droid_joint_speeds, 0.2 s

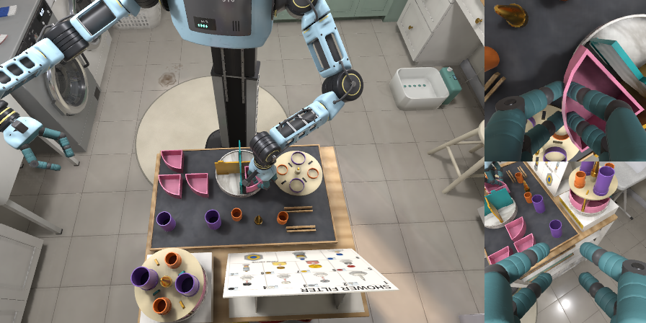R joints 59 50 -31 61 97 -92 24, 594 -339 361, 25 66 -71, 93 -36 0, 30, tips 19 -23 131, 19 23 131, -19 23 131, -19 -23 131. L joints 42 39 -60 95 55 -89 103, 461 185 112, 0 0 -100, -56 -83 0, 0, tips 18 6 130, 19 -7 131, -19 -6 130, -19 7 130. Torso joints 881. Base. Camera 886 197 1034, -47 -8 -88, -15 99 -1

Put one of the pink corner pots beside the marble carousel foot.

[0.00, 0.00, 0.00, 0.00, 0.00, 0.00, 0.00, 0.73, 0.000, 0.000, 0.000, 0.000, 0.000, 0.000, 0.000, 0.000, 0.000, 0.000, 0.000, 0.000, -0.05, -0.04, -0.03, -0.05, -0.06, 0.06, 0.01, 1.00, 0.000, 0.000, 0.000, 0.000, 0.000, 0.000, 0.000, 0.000, 0.000, 0.000, 0.000, 0.000, 0.000, 0.000, 0.000, 0.00]
